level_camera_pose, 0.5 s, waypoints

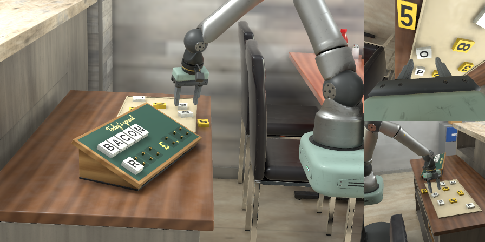R 30 532 1937, -11 95 29, -93 0 -36, 56. Camera 590, 1 30 96, 100 -3 0
R507633734489595529407500464056

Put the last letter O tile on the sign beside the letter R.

R507641734489595529407500464056
